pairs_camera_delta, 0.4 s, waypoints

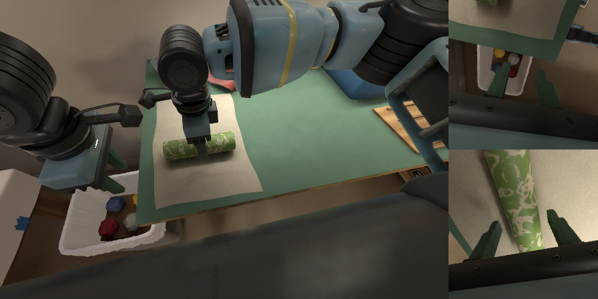R -59 -21 423, 0 53 85, -20 -83 52, 72. L -207 53 327, 0 53 85, 20 83 -52, 40. Base. Head -12 58. Camera 393, 0 -53 -85

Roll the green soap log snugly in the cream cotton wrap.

R: position x=+11 y=-13 z=-32 rotation rx=-0.1 ry=+0.0 rz=-0.1 | L: position x=+23 y=+9 z=+7 rotation rx=+0.0 ry=+0.1 rz=+0.0 grip=-3 | base forward=+0 left=+0 turn_left=+0.0 | head pan=+0.1 tilt=-0.1
